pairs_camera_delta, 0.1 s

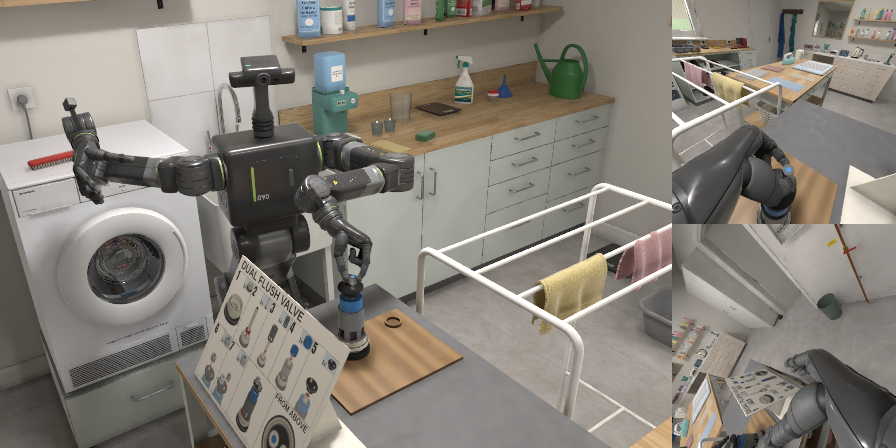R -518 -113 1402, 90 34 -26, -43 70 -57, 96, tips 15 -12 123, 21 106 124, 4 106 125, -13 107 122, -28 104 102. L 38 116 1339, -5 96 -26, -99 -2 10, 6, tips 15 -32 124, 16 -60 125, 7 -45 63, -10 -43 56, -22 -42 51. Base. Camera 902, -3 -90 -43

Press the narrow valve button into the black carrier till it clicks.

R: position x=+0 y=+0 z=+0 | L: position x=-2 y=+3 z=+2 rotation rx=+0.8 ry=+0.0 rz=+0.0 grip=-6 thumb thumb_x=+2 thumb_y=-15 thumb_z=-5 index index_x=+3 index_y=+15 index_z=-5 middle middle_x=+0 middle_y=+0 middle_z=+0 ring ring_x=+0 ring_y=+0 ring_z=+0 little little_x=+1 little_y=+1 little_z=+0 | base forward=+0 left=+0 turn_left=+0.0
